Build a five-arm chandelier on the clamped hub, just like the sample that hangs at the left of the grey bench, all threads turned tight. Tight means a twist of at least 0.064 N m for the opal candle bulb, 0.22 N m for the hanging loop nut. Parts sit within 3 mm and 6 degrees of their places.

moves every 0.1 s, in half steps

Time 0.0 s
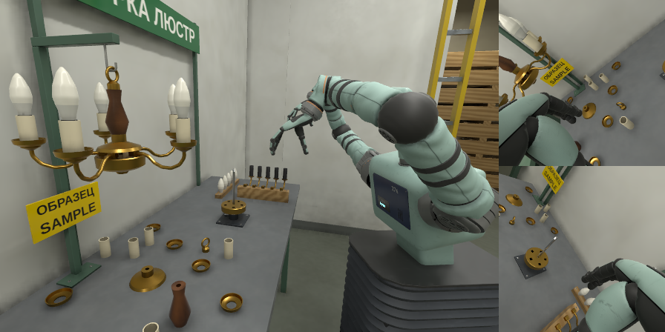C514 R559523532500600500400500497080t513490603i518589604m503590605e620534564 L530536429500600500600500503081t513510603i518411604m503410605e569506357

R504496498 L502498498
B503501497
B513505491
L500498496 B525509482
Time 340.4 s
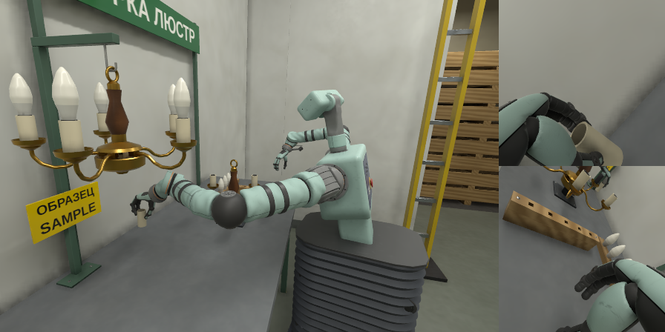C514 R553597619500600500416500446046t513510605i520568605m505568606e634538601 L406600460471595510590530469025t513479604i520441605m505442605e488566391

L573434545
L569428545500504496500
L569426543500504496500
L569426543500504496500
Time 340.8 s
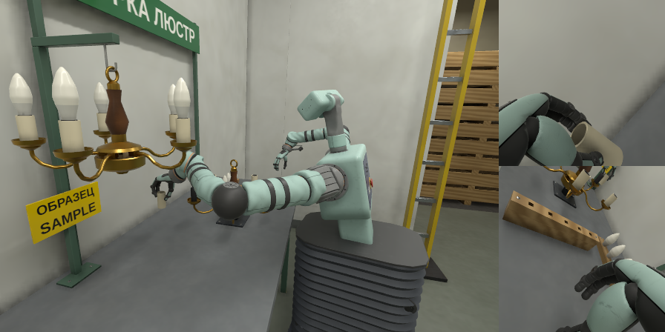C514 R553597619500600500416500446046t513510605i520568605m505568606e634538601 L421586470473596511590529467025t513479604i520441605m505442605e488559391

L569426543500504496500
L571432545500504498500
L573442545500504498500
L567460541500504496500e489474527
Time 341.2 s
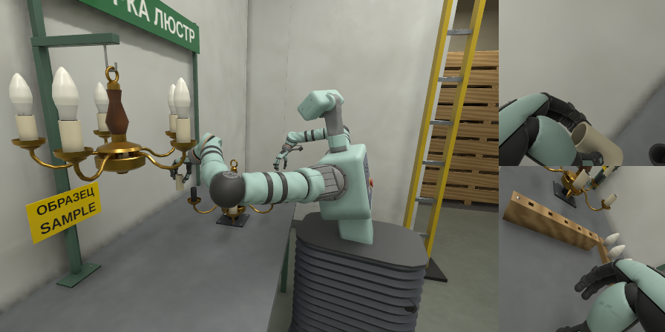C514 R553597619500600500416500446046t513510605i520568605m505568606e634538601 L436572479474596511589528465025t513479604i520441605m505442605e486554395

L556478536e489484527
L541492526500502498500
L526502513
L513502505
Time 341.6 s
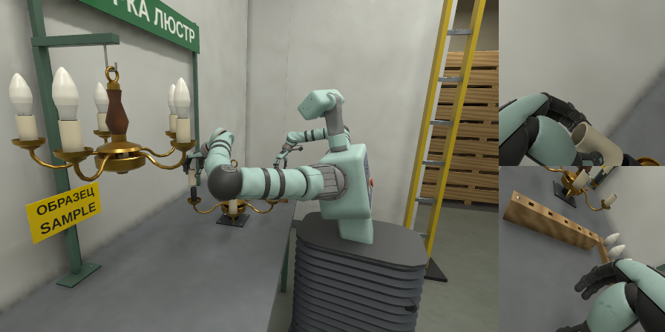C514 R553597620500600500416500446046t513510605i520568605m505568606e634538601 L445570486476596511589527463025t513479604i520441605m505442605e485551399

hold
hold
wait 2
L500498498
hold
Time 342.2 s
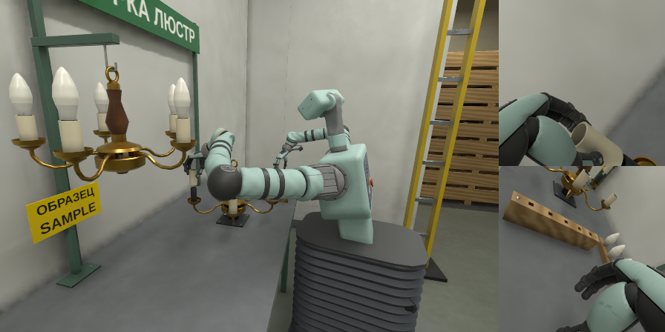C514 R553597619500600500416500446046t513510605i520568605m505568606e634538601 L446570486476596511589526463025t513479604i520441605m505442605e485551399

L500498496
L502498496
hold
hold
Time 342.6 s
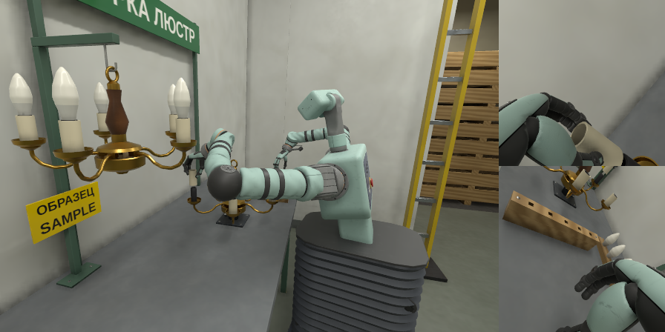C514 R553597619500600500416500446046t513510605i520568605m505568606e634538601 L446570486476596511589526463025t513479604i520441605m505442605e485551399

L502500500
L502506500
L502512500
L502514498
